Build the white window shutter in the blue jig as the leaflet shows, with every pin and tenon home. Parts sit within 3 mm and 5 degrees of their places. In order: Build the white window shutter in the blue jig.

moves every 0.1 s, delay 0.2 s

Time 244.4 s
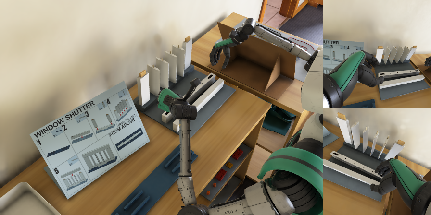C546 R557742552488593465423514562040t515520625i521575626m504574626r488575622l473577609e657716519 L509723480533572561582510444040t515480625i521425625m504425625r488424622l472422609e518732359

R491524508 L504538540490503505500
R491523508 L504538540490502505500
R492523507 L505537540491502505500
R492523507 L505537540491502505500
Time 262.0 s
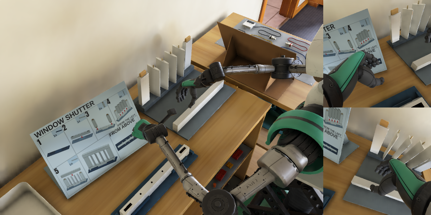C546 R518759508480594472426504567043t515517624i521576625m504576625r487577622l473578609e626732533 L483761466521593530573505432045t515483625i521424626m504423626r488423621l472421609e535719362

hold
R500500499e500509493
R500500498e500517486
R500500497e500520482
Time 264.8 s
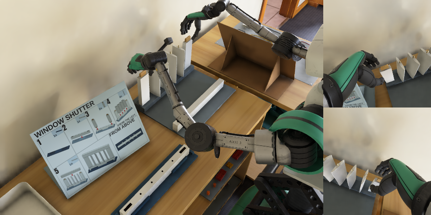C546 R524724589470593479425491566043t515517624i521576625m504576625r487577622l473578609e628710544 L476725526511594533579511440045t515483625i521424626m504423626r488423621l472421609e526712422

R503505515 L492504511
R501501505
hold
hold
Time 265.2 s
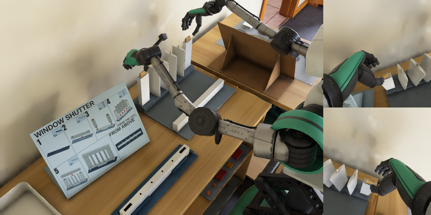C546 R526727599469593480426490566043t515517624i521576625m504576625r487577622l473578609e624704543 L472726534511594533579512440045t515483625i521424626m504423626r488423621l472421609e530706433

hold
hold
R496508498500499502500 L505507504501501499500
R492517496501498503500 L509515507
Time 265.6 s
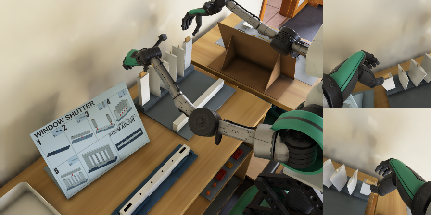C546 R526727599469593481426489567043t515517624i521576625m504576625r487577622l473578609e624704543 L472727533510594534579512441045t515483625i521424626m504423626r488423621l472421609e530706433

R492524496 L508522506501501499500
R496524498 L503525502
R500524499 L501525500
R501523500 L500524500e501507497
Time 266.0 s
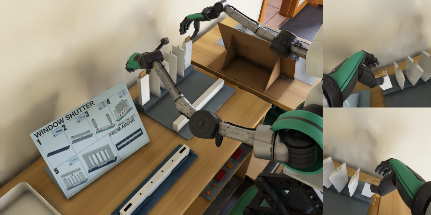C546 R523734598467592481425487565043t515517624i521576625m504576625r487577622l473578609e624707543 L474733536512593535579512440045t515483625i521424626m504423626r488423621l472421609e531709433

R501521500 L500521500
R500517500 L500518499
R500510499 L500511499
L500504499
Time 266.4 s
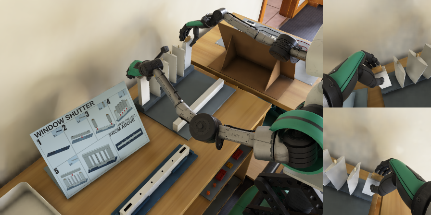C546 R523743598467592481425487565043t515517624i521576625m504576625r487577622l473578609e624711542 L474743536512593535579512440045t515483625i521424626m504423626r488423621l472421609e531713432

hold
hold
hold
L500499500t501491500i500507500m500507500
Lt502483500i500507501m500508501
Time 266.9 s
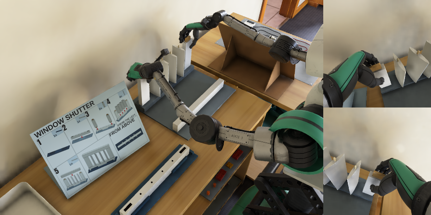C546 R523745598467592481426487565043t515517624i521576625m504576625r487577622l473578609e625713541 L474745535512593535579512440045t515483625i521424626m504423626r488423621l472421609e532715432

Li500507501m500508501
Li500508500m500509500
Li500510499m500509499
Li500510499m500511498
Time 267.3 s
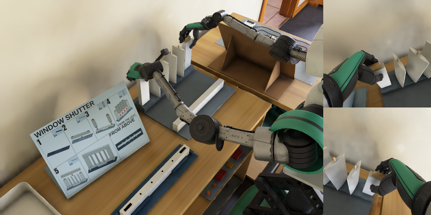C546 R523745598467592481426487565043t515517624i521576625m504576625r487577622l473578609e625713541 L474745535512593535579512440024t517469625i521430627m504431626r488423621l472421609e532714432

Lt500494498i499511498m500511497
Lt500490497i499511497m501512496
Lt499487496m501512494
Lt499482495
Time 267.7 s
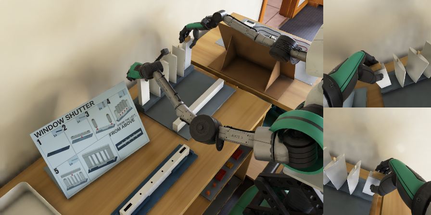C546 R523745598467592481426487565043t515517624i521576625m504576625r487577622l473578609e625713541 L474745535512593535579512440018t517472626i521439626m504439626r488423621l472421609e532714432

Lt500477494
hold
Rt500505500i500493500m500493500
Rt501516501i500493501m500493502
Ri500493501m500493502
Rt501512500i500493500m500491500
Rt501505499i500491499m500490498
